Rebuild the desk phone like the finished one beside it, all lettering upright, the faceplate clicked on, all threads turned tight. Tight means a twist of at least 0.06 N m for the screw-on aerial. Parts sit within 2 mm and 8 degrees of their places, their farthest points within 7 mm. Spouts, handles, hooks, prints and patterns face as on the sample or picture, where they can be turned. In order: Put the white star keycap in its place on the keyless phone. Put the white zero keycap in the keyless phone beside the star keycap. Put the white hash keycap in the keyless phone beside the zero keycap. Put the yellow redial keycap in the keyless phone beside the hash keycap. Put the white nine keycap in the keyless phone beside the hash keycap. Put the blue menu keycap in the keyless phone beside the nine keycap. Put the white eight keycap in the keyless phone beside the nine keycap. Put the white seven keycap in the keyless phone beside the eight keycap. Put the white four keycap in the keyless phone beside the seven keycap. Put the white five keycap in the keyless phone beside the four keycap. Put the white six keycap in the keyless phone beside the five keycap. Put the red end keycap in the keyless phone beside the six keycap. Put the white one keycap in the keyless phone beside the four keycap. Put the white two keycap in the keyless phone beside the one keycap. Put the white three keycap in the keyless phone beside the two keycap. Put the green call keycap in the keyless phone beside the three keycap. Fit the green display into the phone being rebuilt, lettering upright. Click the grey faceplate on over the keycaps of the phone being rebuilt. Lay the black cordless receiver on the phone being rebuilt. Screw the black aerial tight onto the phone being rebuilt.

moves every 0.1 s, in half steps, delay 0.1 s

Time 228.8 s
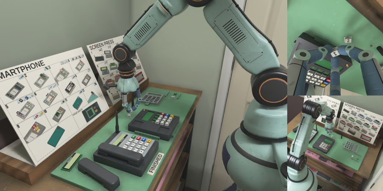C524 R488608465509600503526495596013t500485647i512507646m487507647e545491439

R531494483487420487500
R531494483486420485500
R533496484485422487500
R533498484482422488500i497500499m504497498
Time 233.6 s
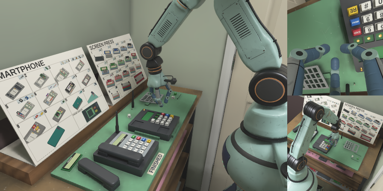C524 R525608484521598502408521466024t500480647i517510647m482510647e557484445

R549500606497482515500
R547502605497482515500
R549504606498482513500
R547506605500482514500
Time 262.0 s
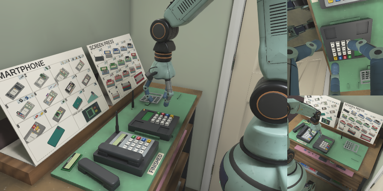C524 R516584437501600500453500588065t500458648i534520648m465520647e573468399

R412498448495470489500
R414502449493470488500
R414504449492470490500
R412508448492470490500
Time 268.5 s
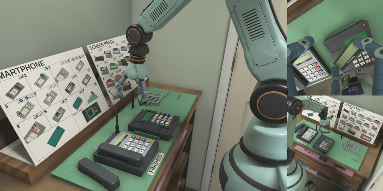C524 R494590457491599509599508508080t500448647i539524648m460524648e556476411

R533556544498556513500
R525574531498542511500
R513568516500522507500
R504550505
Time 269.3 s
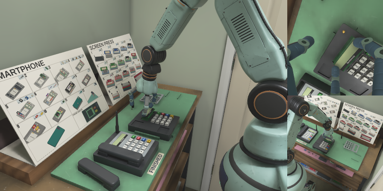C524 R501609468484598513591520463080t500448647i539524648m460524648e551482421

R498506499499500497500
R498510499
R497510501
R497508501
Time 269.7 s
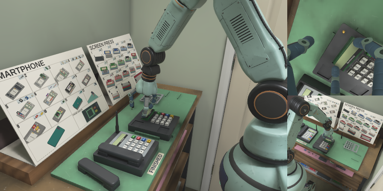C524 R501610468485598513591518463080t500448647i539524648m460524648e550482421

R498506499499500502500
R499502497497502501500
R500502500494502501500
R501504503493500503500
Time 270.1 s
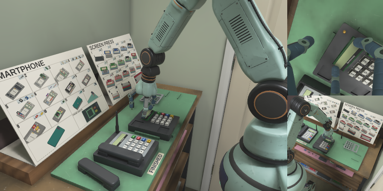C524 R501611467485598511591518462080t500448647i540524648m461524648e550483422

R501502503495500507500
R500500500500500510500
R504500498504500515500
R507500497506500519500
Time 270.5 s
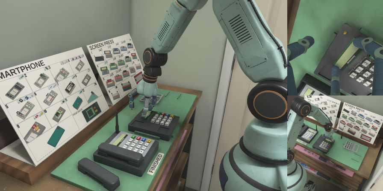C524 R500611467479597510589523462080t500448647i540524648m461524648e550483423

R506500499505500513500
hold
hold
hold
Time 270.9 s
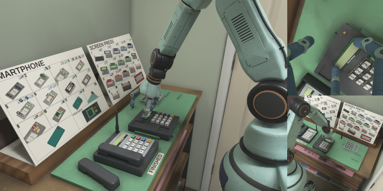C524 R501611467471595513587531462080t500448647i540524648m461524648e553482422

Ri494499499m506499499
Ri500501500m500499500
Rt500498500i502501500m498501500
Rt500497500i504502500m496502500
Rt500499500
hold
Rt500501500i504502500m496502500
Ri503501499m497501499
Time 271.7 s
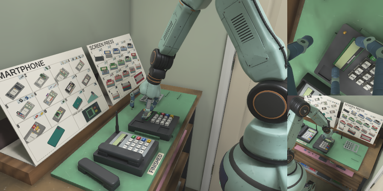C524 R501611467472595512587531462086t500447647i543526648m457526648e553482423

hold
hold
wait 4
R502482501t500488500i511506500m489506500
R503464507501496498500t500486500i512506500m488507500
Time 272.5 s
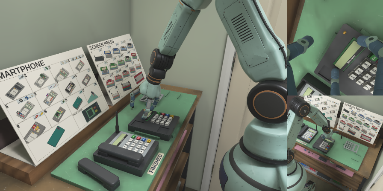C524 R501611467471595512587531462090t500447647i546527647m454527647e553482423

R506466531502472494500
R511480556500448490500
R512492568497436491500
R513498574498432492500
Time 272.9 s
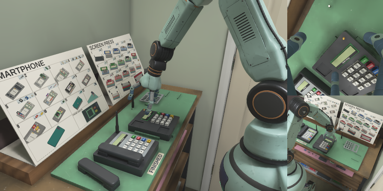C524 R503605473474596507594527481116t500434647i557533647m443533647e555481424

R514500572497432493500
R513500569495434497500
R514500572496432499500
R513500574496432502500
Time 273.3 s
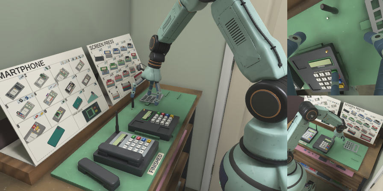C524 R506605489479597492593522530117t500433647i558533647m443533647e554489437

R514502572495432504500
R515502571493434507500
R514500572492434509500
R513500567492438512500
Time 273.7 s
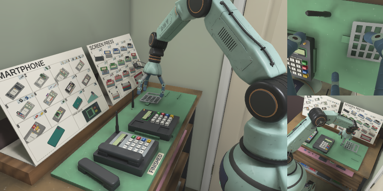C524 R509604505485596478565527571117t500433647i558533647m443533647e553502451

R509502550493452510500
R505502532495470507500
R502500516499486504500
hold
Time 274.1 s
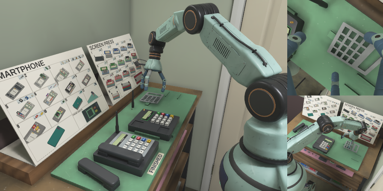C524 R512605516489594468534534588117t500433647i558533647m443533647e553516462

hold
hold
R500516500
R500534500
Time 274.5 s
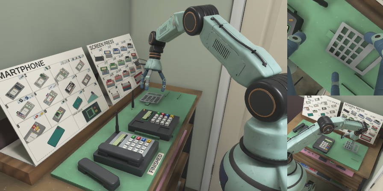C524 R512604516488594468532534589117t500433647i558533647m443533647e553516463

R500546500
R500548500
R500538500
R500524500
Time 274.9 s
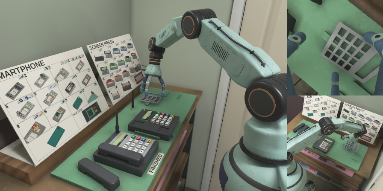C524 R512613516488594468532534588117t500433647i558533647m443533647e552520464

hold
hold
hold
Ri491496501m509495501
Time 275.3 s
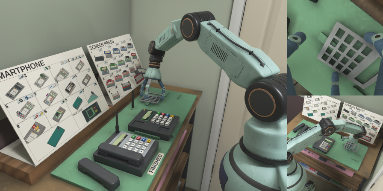C524 R512616516488594468532534589117t500433647i558533647m443533647e552522465

hold
Ri492496501
Ri494497500m507496500
R500502500i495497500m507495500
Ri494497500m508495500
